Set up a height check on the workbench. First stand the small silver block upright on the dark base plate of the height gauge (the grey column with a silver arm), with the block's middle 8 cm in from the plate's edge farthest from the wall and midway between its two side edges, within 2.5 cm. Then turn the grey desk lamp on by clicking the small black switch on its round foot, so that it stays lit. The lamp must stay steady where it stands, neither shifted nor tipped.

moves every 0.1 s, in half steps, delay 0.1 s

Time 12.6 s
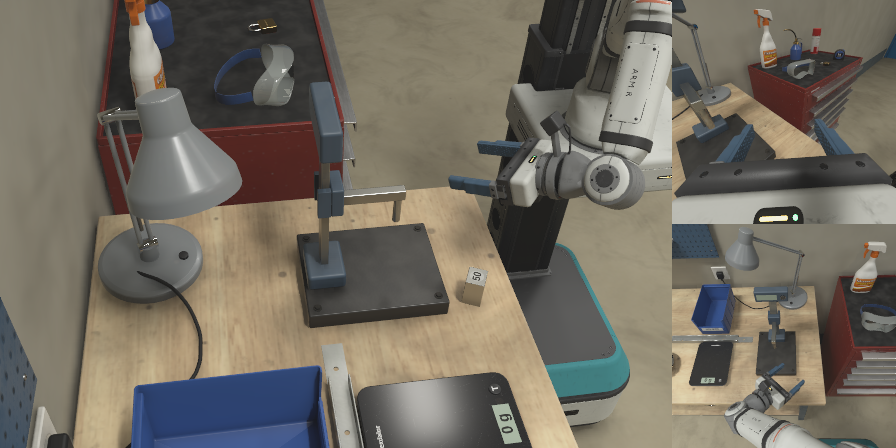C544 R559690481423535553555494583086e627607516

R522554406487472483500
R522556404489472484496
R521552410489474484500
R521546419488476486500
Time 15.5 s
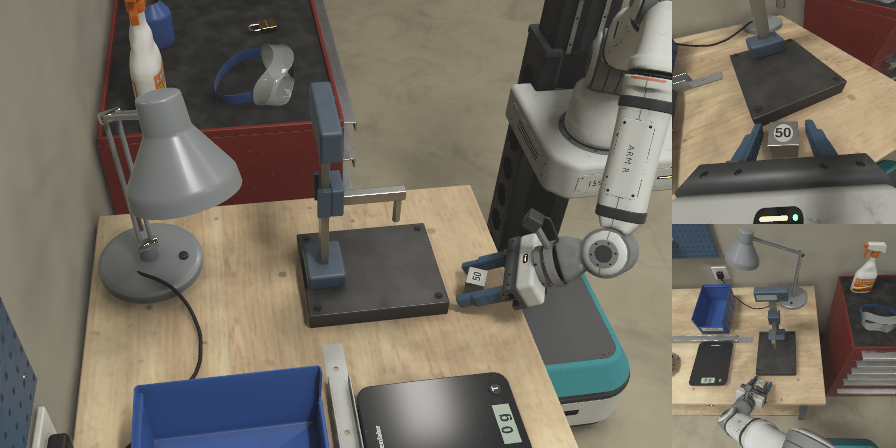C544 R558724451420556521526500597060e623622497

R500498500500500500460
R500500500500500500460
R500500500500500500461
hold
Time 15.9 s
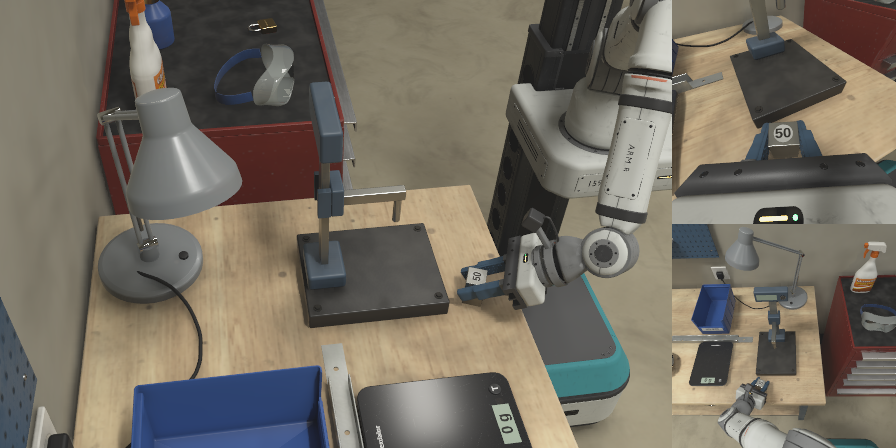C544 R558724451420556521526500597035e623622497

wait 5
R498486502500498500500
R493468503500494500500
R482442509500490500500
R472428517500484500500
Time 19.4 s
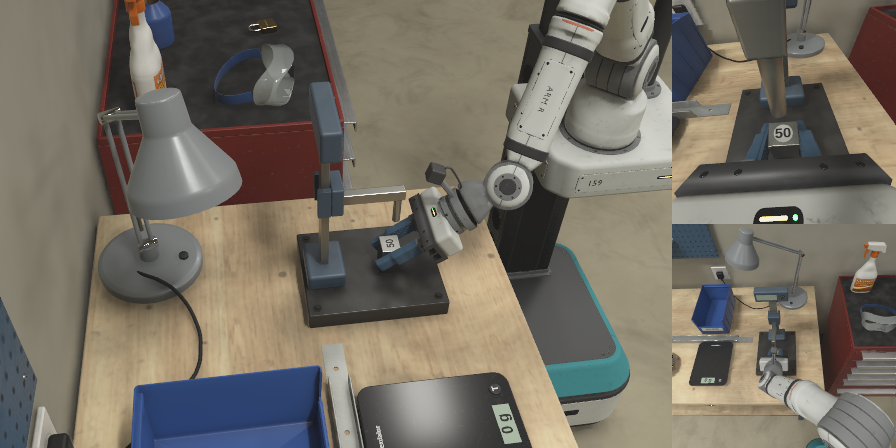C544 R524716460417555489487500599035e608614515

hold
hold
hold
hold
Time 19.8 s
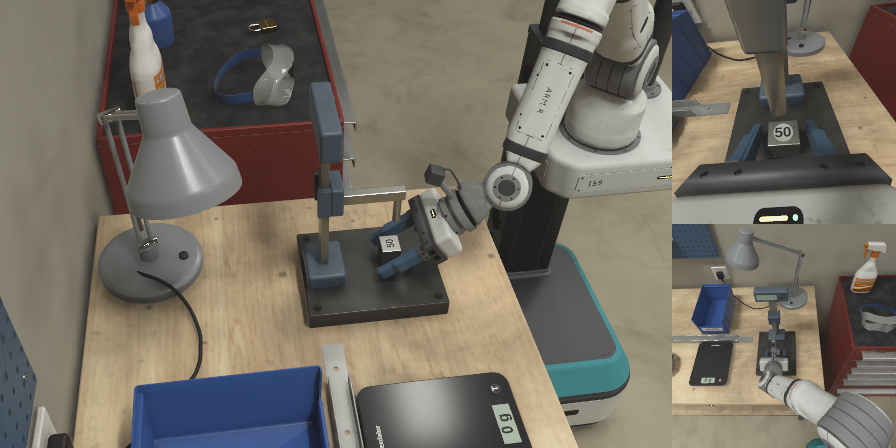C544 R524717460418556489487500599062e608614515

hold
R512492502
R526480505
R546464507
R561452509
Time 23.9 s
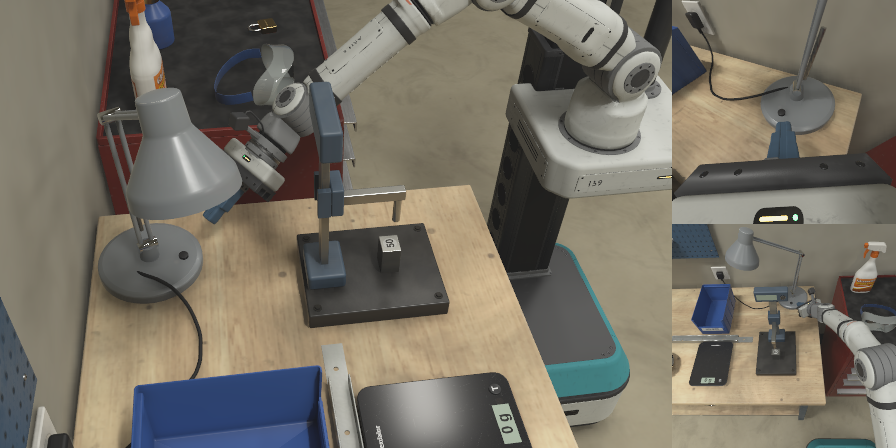C544 R455713478436555446435500576000e568635537

R467512467
R459512460
R461518460
R466522465
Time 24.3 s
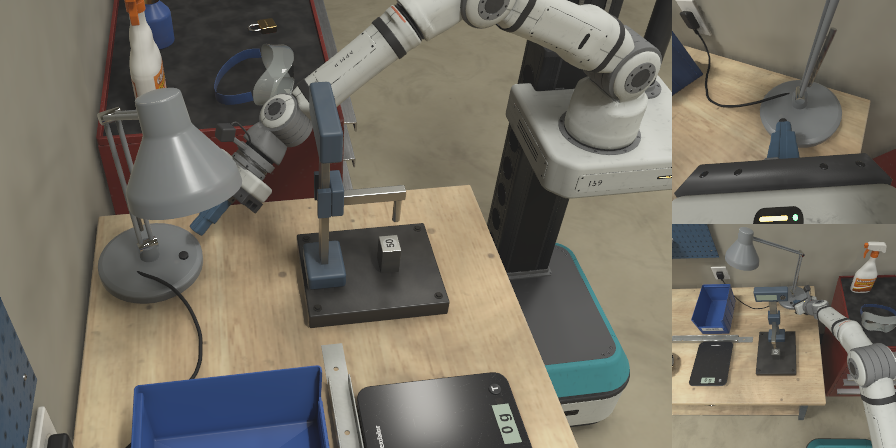C544 R449715472437555446435500576000e564643534

R480522478
R492520490
R498516498
R500516500
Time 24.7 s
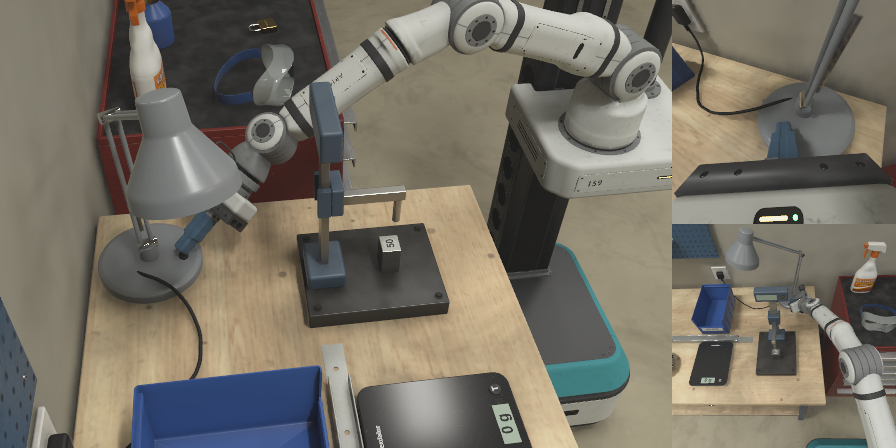C544 R444720467436555446435500576000e560651531

R500512500
hold
hold
R500498500
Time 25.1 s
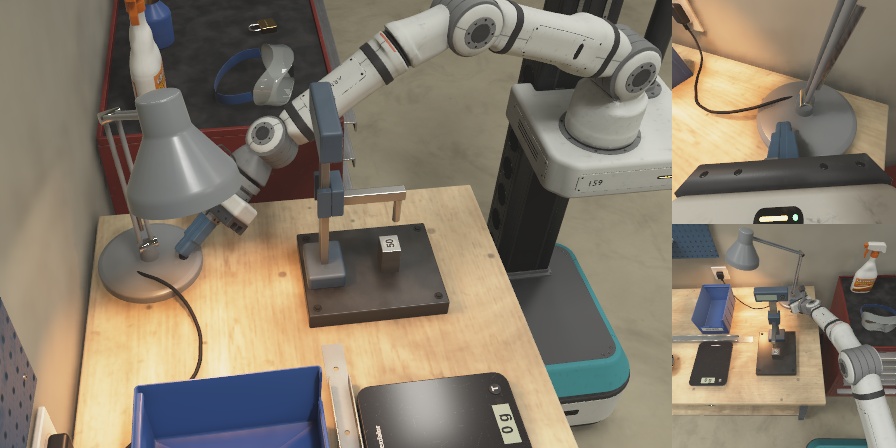C544 R444721467436554446435500576000e560652531

R502482502500500498540
R511458508500500500540
R525440521500500500540
R542434536500500500540
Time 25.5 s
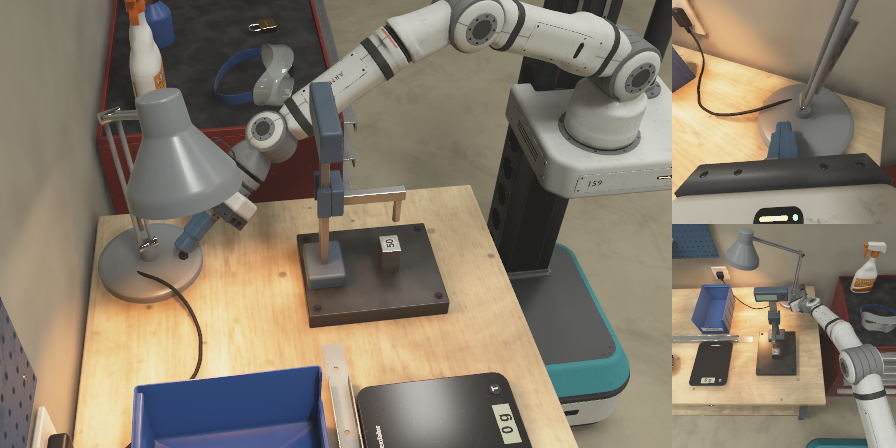C544 R445718467436555446435500576000e561649531

R556442549500500500540
R560448550500500500540
R553456544500500500540
R538470534500500498535
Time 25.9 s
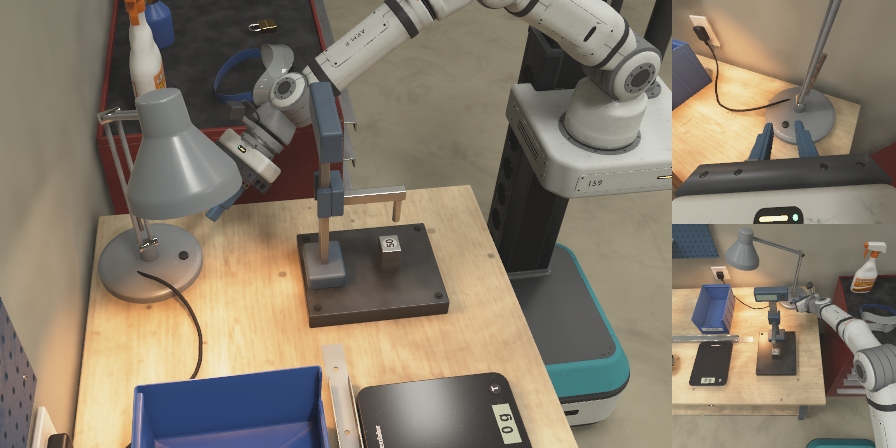C544 R455705476436554446435500576034e570631537

R525482521
R512492510
R504498503
hold
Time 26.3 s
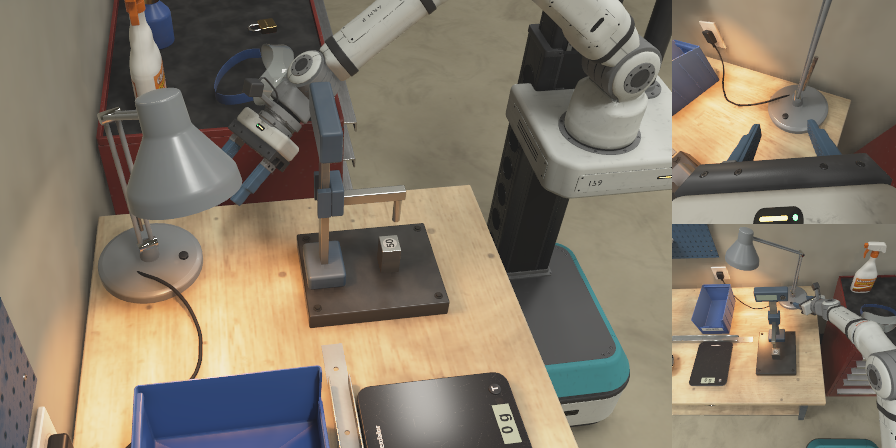C544 R461700481436554446435500576069e576624541

hold
hold
hold
hold
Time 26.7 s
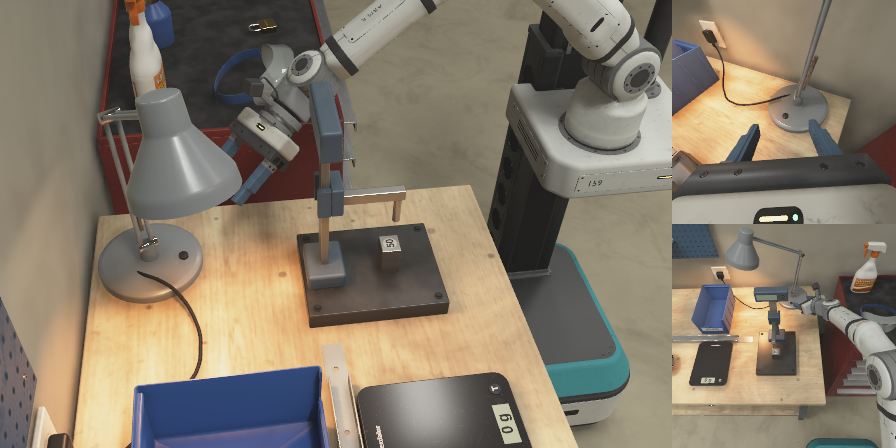C544 R461700481436555446435500576069e576624541

hold
hold
hold
hold
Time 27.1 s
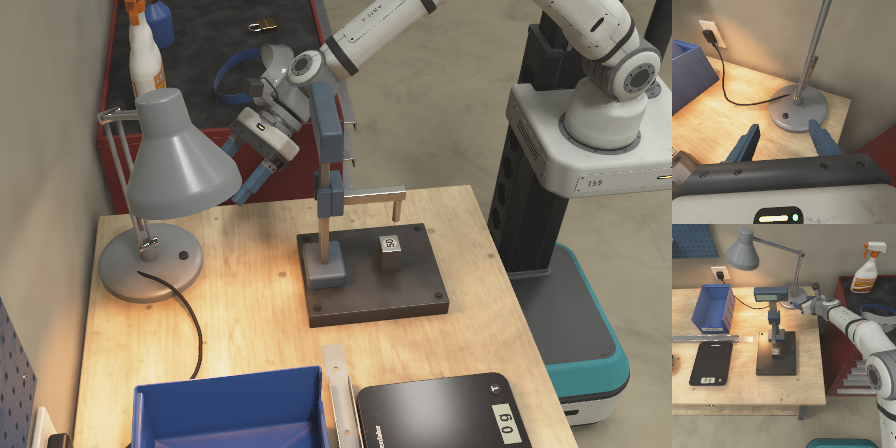C544 R461700481436555446435500576069e576624541

done
